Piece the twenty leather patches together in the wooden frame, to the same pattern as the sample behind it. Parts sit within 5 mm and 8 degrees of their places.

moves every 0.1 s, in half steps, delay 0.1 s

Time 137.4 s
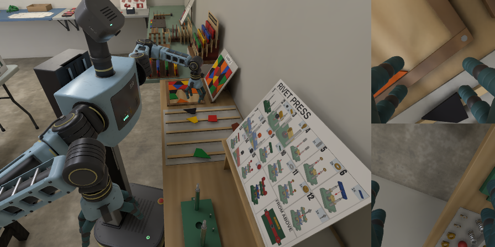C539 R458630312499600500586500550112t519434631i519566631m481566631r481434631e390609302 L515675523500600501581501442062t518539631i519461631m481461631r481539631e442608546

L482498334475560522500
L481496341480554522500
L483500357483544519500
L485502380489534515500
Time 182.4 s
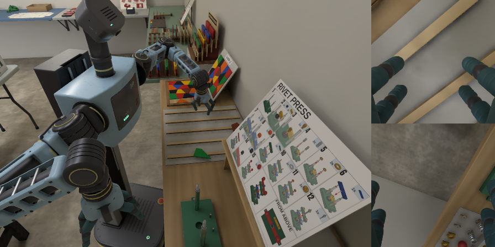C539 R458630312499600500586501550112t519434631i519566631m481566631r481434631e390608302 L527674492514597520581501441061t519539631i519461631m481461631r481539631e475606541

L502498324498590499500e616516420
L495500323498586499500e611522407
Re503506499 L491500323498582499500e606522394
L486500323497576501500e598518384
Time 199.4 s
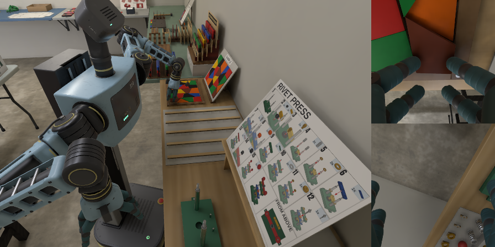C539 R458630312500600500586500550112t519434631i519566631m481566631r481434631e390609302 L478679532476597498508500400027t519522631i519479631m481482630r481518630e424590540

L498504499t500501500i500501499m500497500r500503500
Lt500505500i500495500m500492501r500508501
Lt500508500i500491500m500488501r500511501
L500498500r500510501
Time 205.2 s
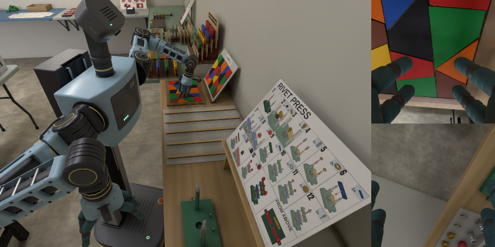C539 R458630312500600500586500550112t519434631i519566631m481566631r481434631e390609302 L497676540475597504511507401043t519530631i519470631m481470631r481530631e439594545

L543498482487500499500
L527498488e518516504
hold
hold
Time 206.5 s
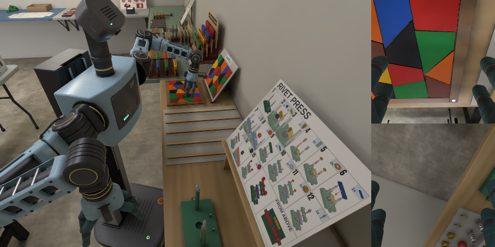C539 R458630312499600500586501550112t519434631i519566631m481566631r481434631e390608302 L505668537480598499507500400106t519562631i519439632m481440632r481560632e442596545

L522348534495550452500e428512485
L523354552493554451500
L521392577492548455500
L516436592490540463500
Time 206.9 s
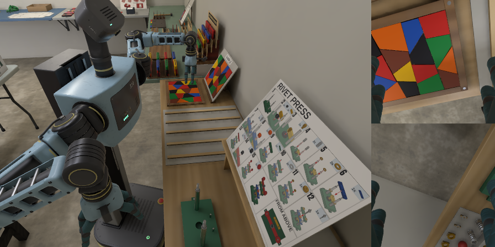C539 R458630312499600500586500550112t519434631i519566631m481566631r481434631e390609302 L509644542504600499481500402112t519566631i519434631m481434631r481566631e431597543

L510472585492528474500
L506490566497518483500
L503496538
L501498518
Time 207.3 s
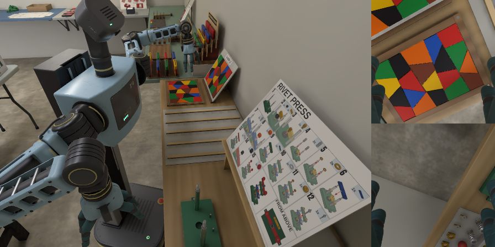C539 R458630312500600500586500550112t519434631i519566631m481566631r481434631e390609302 L511636555521597491463499407112t519566631i519434631m481434631r481566631e428599543

hold
hold
hold
hold
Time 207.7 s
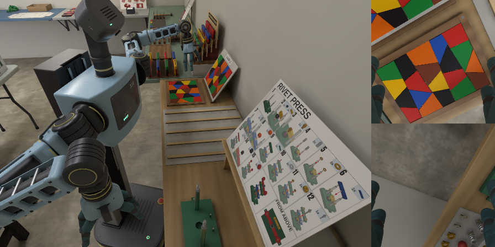C539 R458630312500600500586500550112t519434631i519566631m481566631r481434631e390609302 L512636557522597491462501408112t519566631i519434631m481434631r481566631e428599542

hold
hold
hold
hold
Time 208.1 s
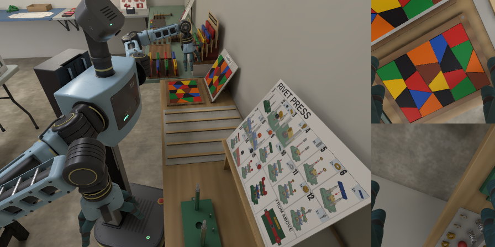C539 R458630312500600500586500550112t519434631i519566631m481566631r481434631e390609302 L512636557522597491462501408112t519566631i519434631m481434631r481566631e428599542

hold
hold
hold
hold
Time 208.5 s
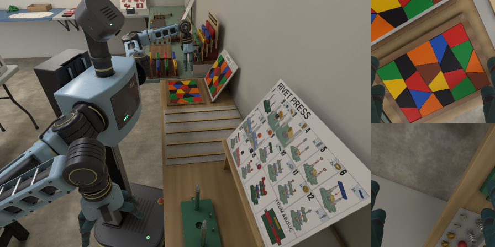C539 R458630312500600500586500550112t519434631i519566631m481566631r481434631e390609302 L512636557522597491462501408112t519566631i519434631m481434631r481566631e428599542

done
